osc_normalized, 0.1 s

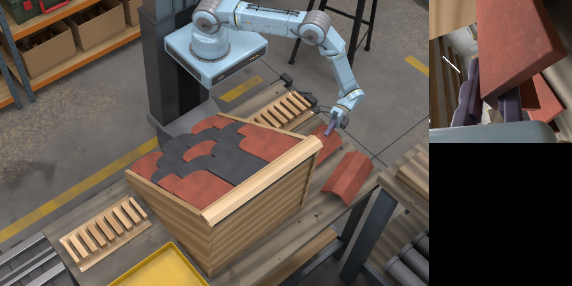R 643 83 53, 27 -93 -25, -3 25 -97, 15. Base. Camera 1325 -1070 1723, -44 39 -81, 64 77 2

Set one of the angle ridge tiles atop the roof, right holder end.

[-0.004, -0.013, 0.033, 0.008, -0.011, 0.003, 0.58, 0.000, 0.000, 0.000]
